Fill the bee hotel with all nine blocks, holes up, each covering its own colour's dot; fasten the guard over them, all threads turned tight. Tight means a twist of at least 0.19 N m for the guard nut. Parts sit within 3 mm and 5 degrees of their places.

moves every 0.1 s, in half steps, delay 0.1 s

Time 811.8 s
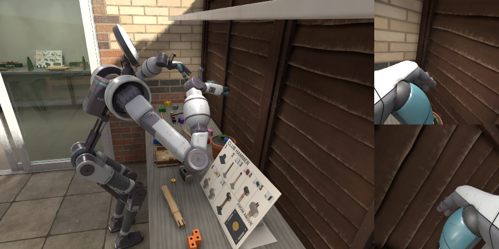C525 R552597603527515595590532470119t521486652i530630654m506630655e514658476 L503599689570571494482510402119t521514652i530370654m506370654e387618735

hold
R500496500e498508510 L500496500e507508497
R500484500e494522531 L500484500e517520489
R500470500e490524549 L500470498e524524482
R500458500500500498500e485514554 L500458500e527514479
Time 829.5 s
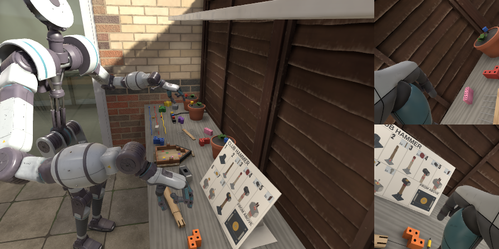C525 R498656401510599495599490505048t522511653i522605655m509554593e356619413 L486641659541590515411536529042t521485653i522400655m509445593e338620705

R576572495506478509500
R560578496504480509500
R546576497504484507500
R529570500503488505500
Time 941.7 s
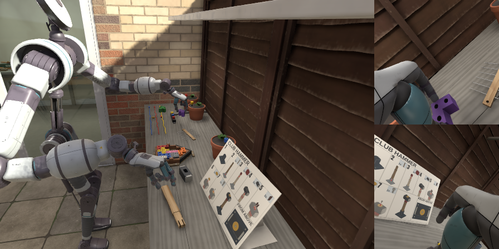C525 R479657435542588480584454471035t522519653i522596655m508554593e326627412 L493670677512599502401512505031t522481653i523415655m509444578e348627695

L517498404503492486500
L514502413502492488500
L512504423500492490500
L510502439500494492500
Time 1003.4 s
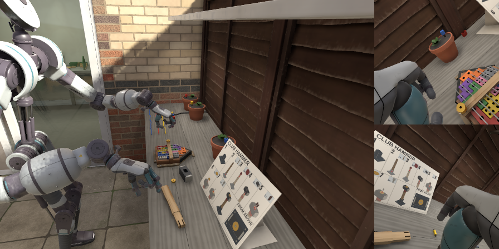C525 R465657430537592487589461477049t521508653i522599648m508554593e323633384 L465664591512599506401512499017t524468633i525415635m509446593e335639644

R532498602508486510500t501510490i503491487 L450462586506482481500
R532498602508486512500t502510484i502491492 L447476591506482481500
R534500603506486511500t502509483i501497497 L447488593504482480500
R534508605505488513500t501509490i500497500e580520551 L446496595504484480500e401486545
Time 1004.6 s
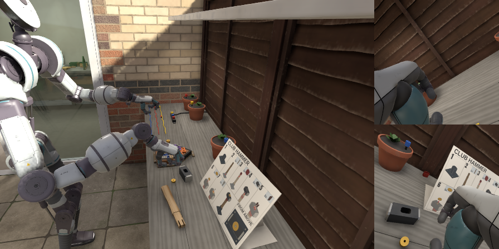C525 R483676488506600499600494500019t524529633i526584635m508554592e365646418 L437657641541589520416545471017t524468633i525415635m509446593e285632663

R513572537500492510500m500500501 L490502520
R508562522501496506500
R504550511502498502500
R501536504 L500500500
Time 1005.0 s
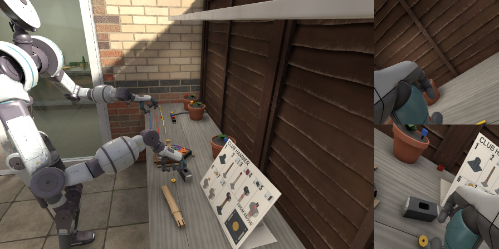C525 R485688494500600499600500504019t524531633i525586635m508554593e367648424 L436658644542589520416546471017t524468633i525415635m509446593e282630664

R500524502
R500510498
hold
hold
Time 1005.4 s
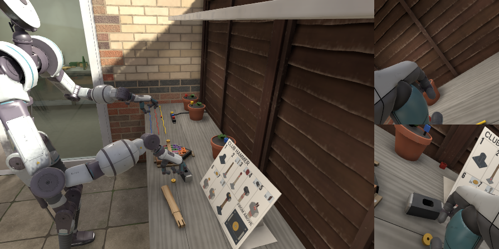C525 R485692494500600500600500504019t524531633i525586635m508554593e366649425 L436658644542589520416546471017t524468633i525415635m509446593e282630664

hold
R500506500
R500512500
R498524502
R498532500e496500499
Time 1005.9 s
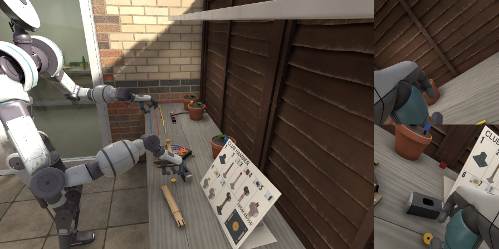C525 R485693494500600500600500504019t524531633i525586635m508554593e366649425 L436658644542589520416546471017t524468633i525415635m509446593e282630664

R496538499e494502499
R498536498
R496536501
R500528502
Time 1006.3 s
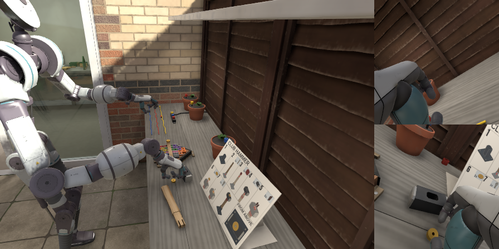C525 R484700494500600500600500504018t524531633i525585635m508554593e364650425 L436658644542589520416546471017t524468633i525415635m509446593e282630664

R502524502
R504518501
Rt500503500i500497501
Rt500505500i501496501
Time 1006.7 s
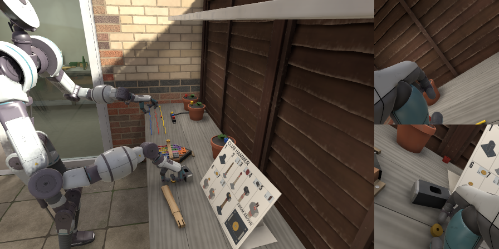C525 R484704494502600500600498504019t524531633i525585635m508554593e363651426 L436658644542589520416546471017t524468633i525415635m509446593e282630664

R502504502i501495500
Rt500503500i501495500
Ri501495500
R500500502t500502500i501495500
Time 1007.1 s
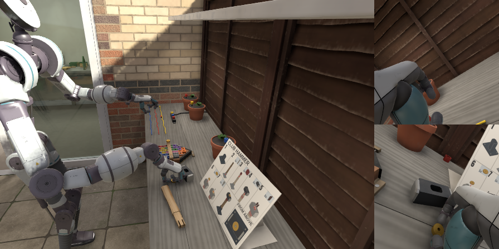C525 R484704494501600500600499504011t524536633i526579636m508554593e363651426 L436658644542589520416546471017t524468633i525415635m509446593e282630664

Rt500499499i500499499
Rt500501498i500498498m500500497
Rt500504498i500496497m500499496
Rm500500496
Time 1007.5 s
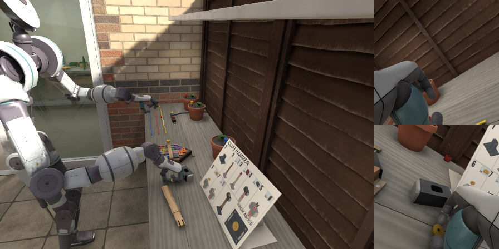C525 R484705494500600500600500504010t524535632i527577635m508554591e364651426 L436658644542589520416546471017t524468633i525415635m509446593e282630664

Rt501506499i501494499m500500496
Rm500500496
Rm500500496
Rt500507498i501494498m500500496
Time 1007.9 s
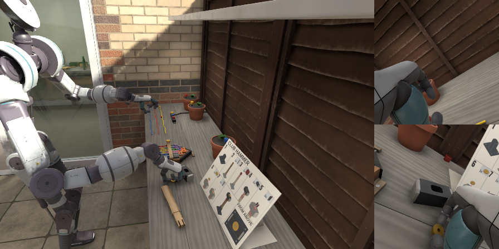C525 R484704494500600500600500504008t525536633i527576635m508554586e364651426 L436658644542589520416546471017t524468633i525415635m509446593e282630664

Rm500500496
R500494500m500500496
R500484500
R500466500i501493497m500501498
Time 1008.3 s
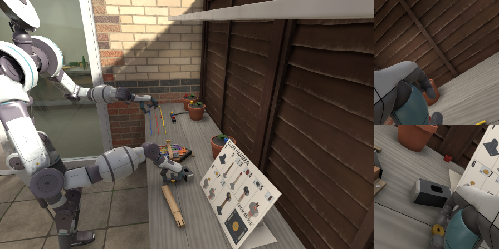C525 R484704494500600500600500504008t524537633i527576636m508554581e364651426 L436658644542589520416546471017t524468633i525415635m509446593e282630664

R500446500500498500500
R501426506500492500500
R499410514500482498500
R497408526501474496500
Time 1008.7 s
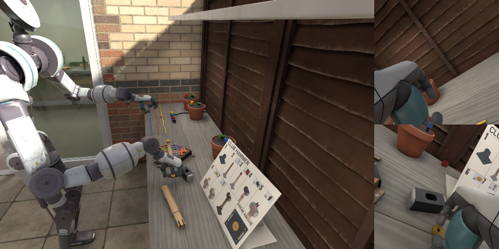C525 R484692495501600500600499507009t524537633i526576636m508555579e367648423 L436657644542589520416546471017t524468633i525415635m509446593e282630664

R494412540501470496500
R491422555501470496500
R490434569501468496500
R490456582500468498500e538482516
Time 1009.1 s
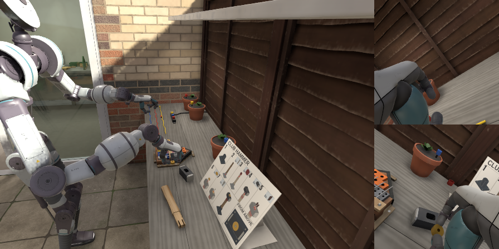C525 R483674504504600500596496528009t524537633i526576636m508555579e372643421 L436658644542589520416546471017t524468633i525415635m509446593e282630664

R490478590500468502500
R489500594499468504500
R488520591499468506500
R490534580499470504500
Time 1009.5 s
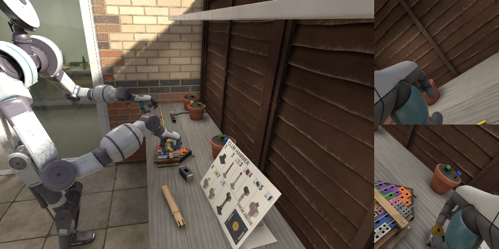C525 R481671522503600500587497549009t524537633i526576636m508555579e380641429 L436658644542589520416546471017t524468633i525415635m509446593e282630664

R493542564501474504500
R495546546501480504500
R496546528502488502500
R497538514502494500500
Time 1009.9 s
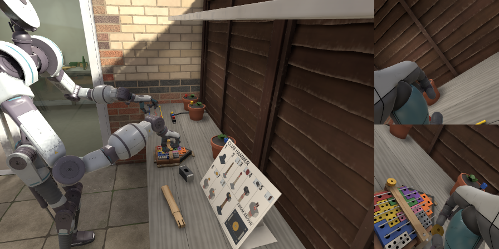C525 R479680534500600500578500563009t524537633i526576636m508555579e383642435 L436658644542589520416546471017t524468633i525415635m509446593e282630664

R497528505500496500500
R500514502
R500506500
R500502500
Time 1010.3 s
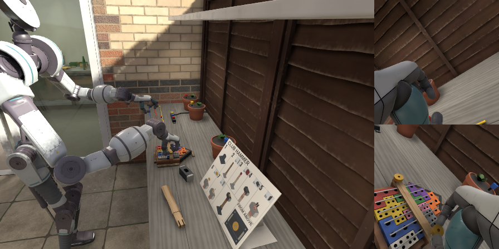C525 R479685535500600500576500565009t524537633i526576636m508555579e382643436 L436657644542589520416546471017t524468633i525415635m509446593e282630664

hold
hold
R502508500502500500500
R504514499
R502514498502500502500
